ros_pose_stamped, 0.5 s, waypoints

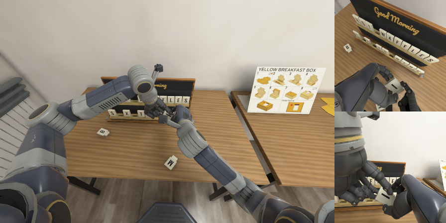R 492 3 990, 48 46 -75, 87 -37 33, 23, tips 14 20 124, 16 71 125, 7 45 63, -10 42 56, -22 42 51. L 494 27 1006, 0 -67 -75, -49 -65 58, 42, tips 15 -18 124, 23 -76 126, 6 -75 125, -10 -40 67, -21 -39 59. Base. Camera 114 3 1417, 69 3 -72, 4 -100 0
right_pose: {position: {x: 0.4919, y: 0.0030, z: 0.9905}, orientation: {x: -0.749, y: -0.560, z: -0.351, w: 0.043}}
right_gripper: {position: 0.0231}
right_thumb: {thumb_x: 0.0144, thumb_y: 0.0197, thumb_z: 0.1243}
right_index: {index_x: 0.0155, index_y: 0.0710, index_z: 0.1254}
right_middle: {middle_x: 0.0065, middle_y: 0.0446, middle_z: 0.0629}
right_ring: {ring_x: -0.0098, ring_y: 0.0424, ring_z: 0.0559}
right_little: {little_x: -0.0220, little_y: 0.0419, little_z: 0.0509}
left_pose: {position: {x: 0.4940, y: 0.0274, z: 1.0064}, orientation: {x: 0.904, y: -0.237, z: 0.088, w: 0.345}}
left_gripper: {position: 0.0422}
left_thumb: {thumb_x: 0.0152, thumb_y: -0.0184, thumb_z: 0.1242}
left_index: {index_x: 0.0231, index_y: -0.0758, index_z: 0.1258}
left_middle: {middle_x: 0.0058, middle_y: -0.0753, middle_z: 0.1249}
left_ring: {ring_x: -0.0098, ring_y: -0.0403, ring_z: 0.0665}
left_little: {little_x: -0.0209, little_y: -0.0390, little_z: 0.0593}
base: {forward: 0.0000, left: 0.0000, turn_left: 0.000}

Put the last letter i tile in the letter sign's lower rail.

right_pose: {position: {x: 0.4916, y: 0.0034, z: 0.9904}, orientation: {x: -0.748, y: -0.561, z: -0.351, w: 0.042}}
right_gripper: {position: 0.0088}
right_thumb: {thumb_x: 0.0158, thumb_y: 0.0371, thumb_z: 0.1211}
right_index: {index_x: 0.0175, index_y: 0.0538, index_z: 0.1212}
right_middle: {middle_x: 0.0066, middle_y: 0.0444, middle_z: 0.0631}
right_ring: {ring_x: -0.0099, ring_y: 0.0422, ring_z: 0.0560}
right_little: {little_x: -0.0213, little_y: 0.0409, little_z: 0.0516}
left_pose: {position: {x: 0.4932, y: 0.0245, z: 1.0048}, orientation: {x: 0.903, y: -0.239, z: 0.089, w: 0.345}}
left_gripper: {position: 0.0258}
left_thumb: {thumb_x: 0.0162, thumb_y: -0.0324, thumb_z: 0.1242}
left_index: {index_x: 0.0211, index_y: -0.0658, index_z: 0.1248}
left_middle: {middle_x: 0.0038, middle_y: -0.0673, middle_z: 0.1249}
left_ring: {ring_x: -0.0096, ring_y: -0.0406, ring_z: 0.0662}
left_little: {little_x: -0.0206, little_y: -0.0390, little_z: 0.0592}
base: {forward: 0.0000, left: -0.0001, turn_left: 0.000}
